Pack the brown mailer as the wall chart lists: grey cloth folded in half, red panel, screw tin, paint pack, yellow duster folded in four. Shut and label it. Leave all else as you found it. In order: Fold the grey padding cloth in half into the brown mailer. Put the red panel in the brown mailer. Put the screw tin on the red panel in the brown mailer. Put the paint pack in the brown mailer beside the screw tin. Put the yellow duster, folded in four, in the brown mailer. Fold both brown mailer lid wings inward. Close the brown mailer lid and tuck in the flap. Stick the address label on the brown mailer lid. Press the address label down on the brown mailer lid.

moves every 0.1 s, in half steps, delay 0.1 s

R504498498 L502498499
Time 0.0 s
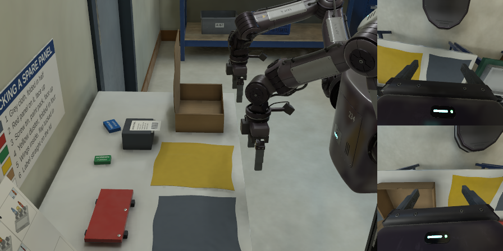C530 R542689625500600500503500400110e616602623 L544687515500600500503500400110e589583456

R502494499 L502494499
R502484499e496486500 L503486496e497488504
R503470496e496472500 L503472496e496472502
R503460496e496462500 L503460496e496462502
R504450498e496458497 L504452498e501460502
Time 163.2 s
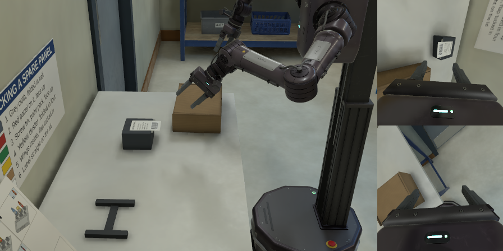C530 R536689748458591502549521585110e624616790 L492690615429570502430429502065e580641544

hold
hold
L499500498
L479510499
R502498499 L456524501
L436536502
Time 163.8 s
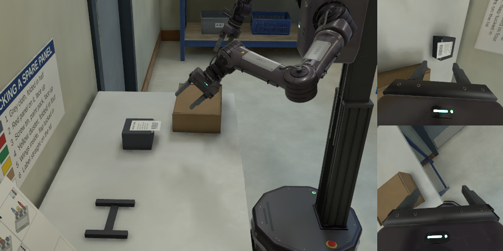C530 R536689748458591502549521585110e624616790 L490691615429570502430429502065e579641545

L428542504500502500500
L436544502
L452544501
L467538500
L478530500e485504519
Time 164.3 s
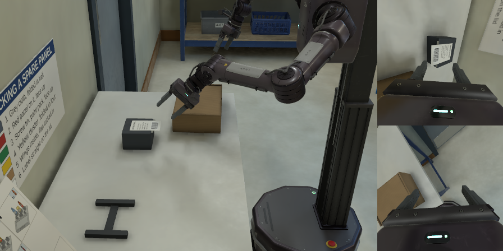C530 R535689748458591502549521585110e624616790 L473703616430571503429429503065e572646553

L488520499
L495508498
hold
hold
L502498499
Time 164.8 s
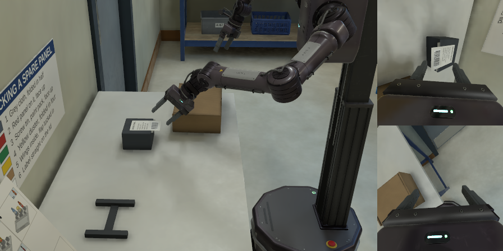C530 R536689748458591502549521585110e624616790 L469708616429571503429429503065e570646555

hold
L500500500
L493506499
L484516499
L478522500
L478522500
L484516499
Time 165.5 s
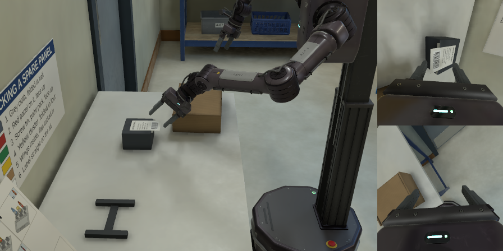C530 R536689748458591502549521585110e624616790 L465711616429571503429429503065e569648558

L491508500
L498502496
L502500499
hold
L502500499500500500460
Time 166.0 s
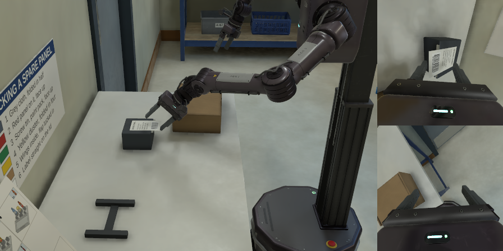C530 R536689748458591502549521585110e624616790 L462714616429571503429429503065e567648560

L502498499500500500460
L502498499500500500460
L502498499500500500460
L501498497500500500460
L501498497500500500466
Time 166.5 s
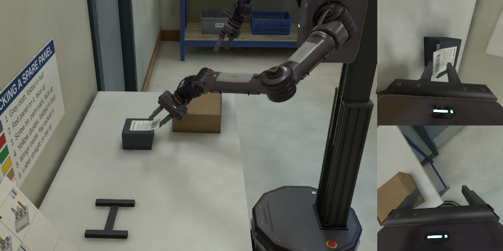C530 R536689748458591502549521585110e624616790 L462714616429571503429429503027e567648560

hold
hold
hold
hold
hold
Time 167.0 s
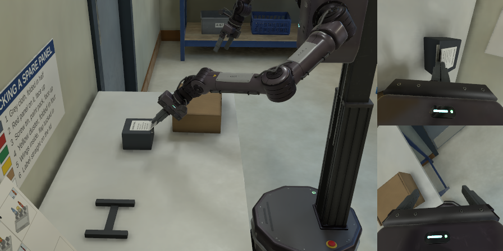C530 R536689748458591502549521585110e624616790 L462714616429571503429429503000e567648560

hold
L500488500
L497478499
L495470498
L493468499
L491462500
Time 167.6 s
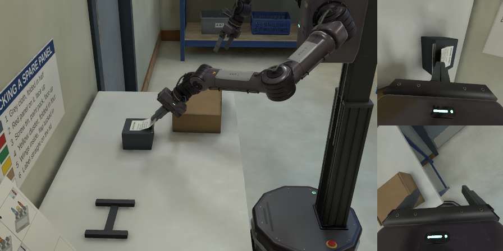C530 R536689748458591502549521585110e624616790 L462710616429571503429429503000e567647560

L491454500
L493446499
L496438497
L504428498
L513424505e491476495
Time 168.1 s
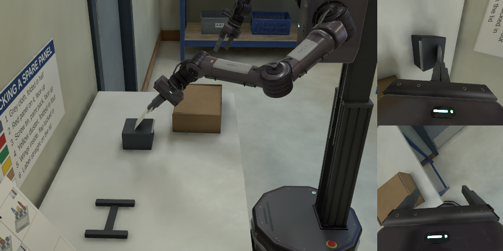C530 R536689748458591502549521585110e624616790 L459695616429571503429429503000e565643560

L530440521
L547460542
L560480560
L567490570
L570494575500502500500
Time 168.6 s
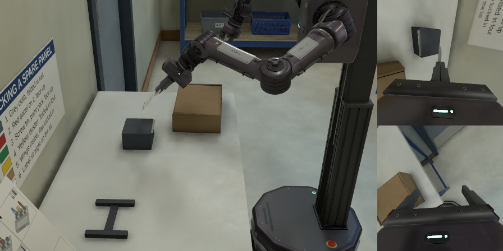C530 R536689748458591502549521585110e624616790 L471683627429571503429429503000e563643562

L570494575
L570494575e478520546
L568494571e476520556
L557494559e477514553
L546494549502502499500e474482539
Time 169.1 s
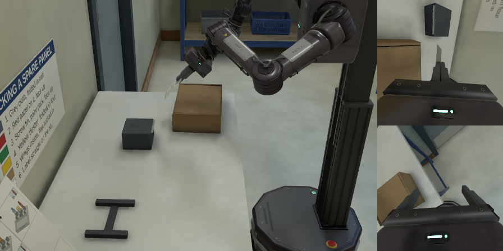C530 R536689748458591502549521585110e624616790 L489681647429570504430429504000e558648575

L541494543e458422527
L544494545e445380533
L552496553e450366558
L558496556e464370577
L555494553e478394582
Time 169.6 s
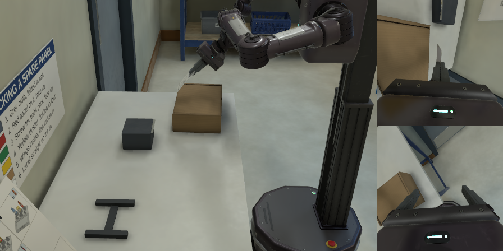C530 R535689748458591502549521585110e624616790 L500681660429570505430429504000e548626583

L544496541e490430571
L529496524e498458546
L516498510e500478527
hold
hold
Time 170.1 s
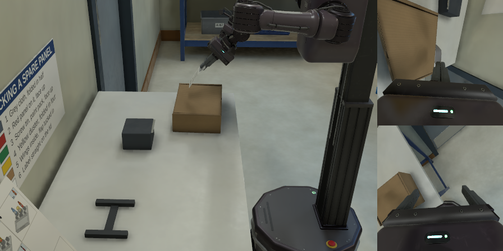C530 R536689748458591502549521585110e624616790 L510680670429570504430429504000e545607599

hold
L504502498
L505520496500504500500e500496500
L506540490500506500500e501492497
L507546492e500494509
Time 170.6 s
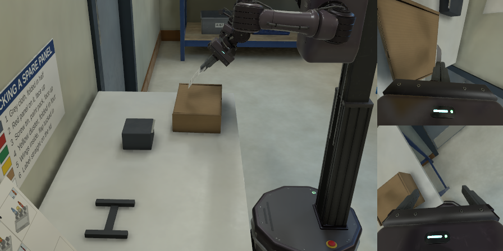C530 R536689748458591502549521585110e624616790 L511682670429571505430429505000e545607599

L507542497e500494518
L505536497e499502516
L505532497
L507530497
L507530497
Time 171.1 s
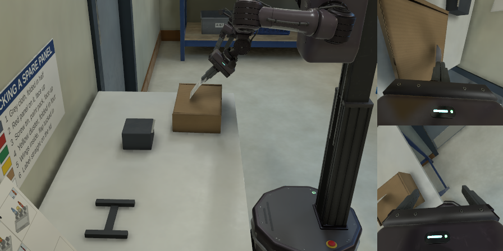C530 R536689748458591502549521585110e624616790 L512693669429571506430429506000e545607602

L512528497
L517526498
L519526498
L517526498
L516526497
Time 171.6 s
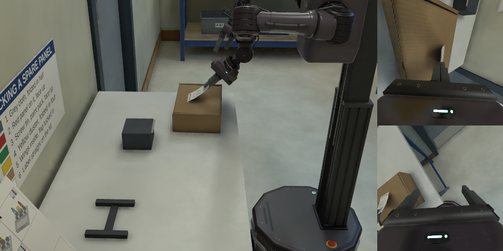C530 R536689748458591502549521585110e624616790 L515702669429571506430429506000e545612604

L516526497
L512524497
L510522497
L508516498
L506508499500500500512
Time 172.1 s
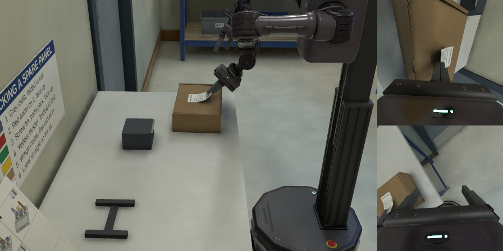C530 R536689748458591502549521585110e624616790 L518709668429571506430429506000e545618606

L504502498
hold
hold
hold
hold
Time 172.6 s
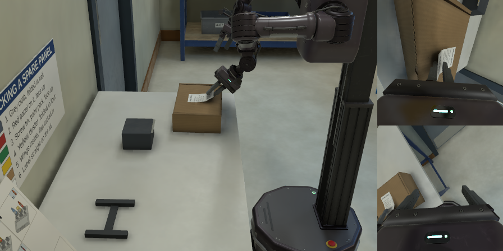C530 R536689748458591502549521585110e624616790 L518710669430571506430429506012e545618606

hold
hold
hold
L503498496
hold
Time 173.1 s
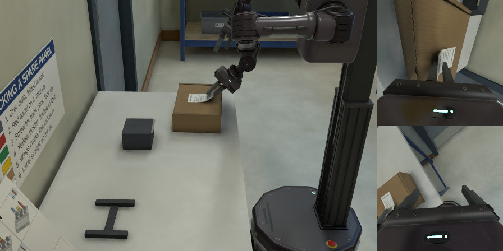C530 R536689748458591502549521585110e624616790 L518710669430571506430429506012e545618606

hold
L512492497
L524486495
L531478496
L531474496499500498508e503486512
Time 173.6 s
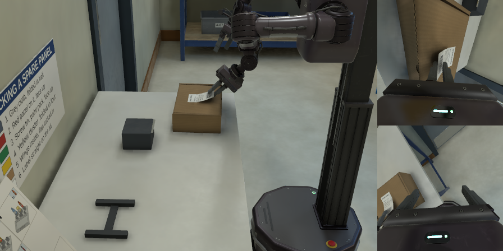C530 R535689748458591502549521585110e624616790 L520709668430571506430429506012e545618606

L519478498498500487500e499464503
L501486497499500474523e498452483
L479496499498500459500e500464462
L465504501496500446532
L459506502496500442500
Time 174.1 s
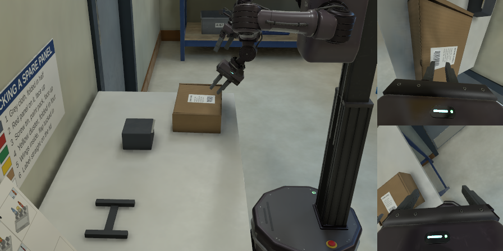C530 R536689748458591502549521585110e624616790 L522705668444583504418444507033e545609602

L461506501496500442518
L465508501495500444500
L472510502497502453500
L485518501500500469500
L495528498500500487500
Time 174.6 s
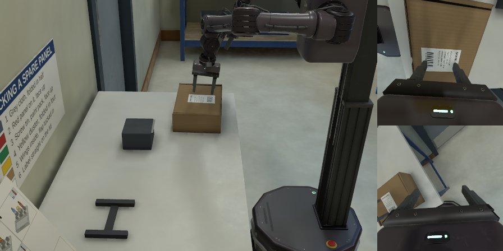C530 R535689748458591502549521585110e624616790 L511708669496600500400496509066e545614607

L500530496500500496500
L503524496
L501514497
L502506499
L502492499
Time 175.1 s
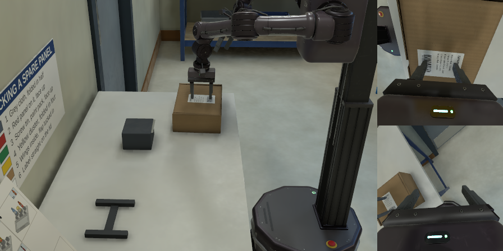C530 R536689748458591502549521585110e624616790 L510714669500600500400500509066e545617609

L502482499
L501482497
L503488496500500500460
L503494496500500500460
L503498496500500500460
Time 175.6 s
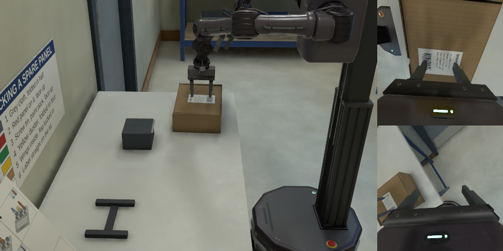C530 R536689748458591502549521585110e624616790 L510711669500600500400500509066e545616609

L504500498500500500460
L504498498500500500460
L501498497500500500473
L501498497
hold
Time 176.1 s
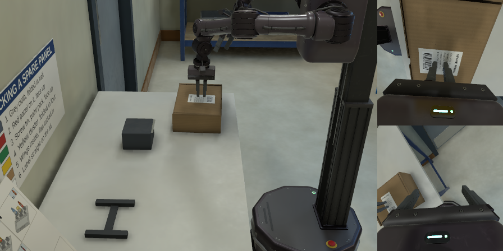C530 R536689748458591502549521585110e624616790 L510711669500600500400500509009e545616609

L504500498
L504508498
L504516498
L503514496
L501508497e499500512
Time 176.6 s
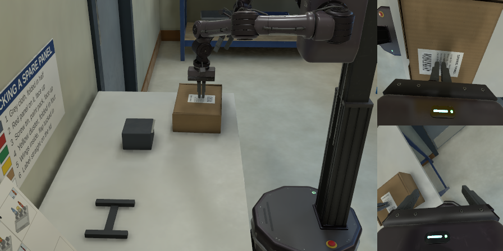C530 R536689748458591502549521585110e624616790 L510714669500600500400500509005e545617609

hold
L502500499
hold
hold
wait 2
L503482496500500500517
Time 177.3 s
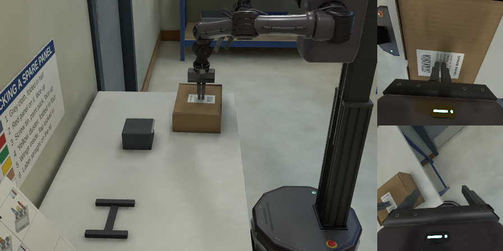C530 R536689748458591502549521585110e624616790 L510715669500600500400500508005e545617610

L503462496501500502540
L503444496502500504540
L508434489500500504540e503444488
L522426481501500511540
L532424474502500517540
